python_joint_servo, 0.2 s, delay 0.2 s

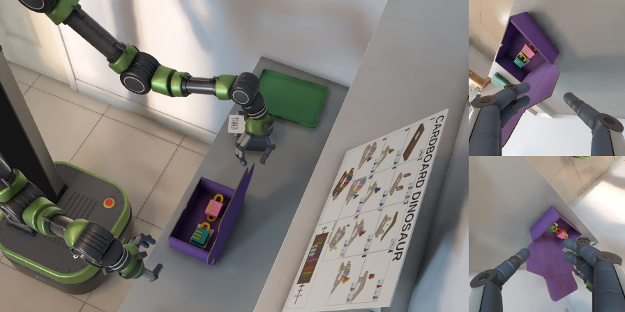R joints 13 20 104 11 -87 -133, 637 -234 1005, 19 59 -79, -75 61 28, 52, tips 0 -35 146, 12 34 147, -12 34 146. L joints 5 39 70 8 -75 -129, 762 176 985, 11 -60 -79, 73 59 -34, 51, tips 0 35 145, 12 -34 146, -12 -34 147. Torso joints 638. Base. Camera 1024 -696 2471, -18 49 -85, 92 40 4
right.servo_j([0.219, 0.353, 1.816, 0.196, -1.517, -2.321])
right.gripper.move(0.052)
right.move_thumb(0.000, -0.035, 0.146)
right.move_index(0.012, 0.034, 0.147)
right.move_middle(-0.012, 0.034, 0.146)
left.servo_j([0.081, 0.684, 1.214, 0.135, -1.307, -2.248])
left.gripper.move(0.051)
left.move_thumb(0.000, 0.035, 0.145)
left.move_index(0.012, -0.034, 0.146)
left.move_middle(-0.012, -0.034, 0.147)
torso.move(0.638)
base.move(0.000, 0.000, 0.000)

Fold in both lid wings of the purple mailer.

right.servo_j([0.102, 0.591, 1.407, 0.140, -1.403, -2.255])
right.move_middle(-0.012, 0.035, 0.147)
left.servo_j([0.082, 0.680, 1.220, 0.135, -1.307, -2.248])
left.gripper.move(0.052)
left.move_thumb(0.000, 0.035, 0.146)
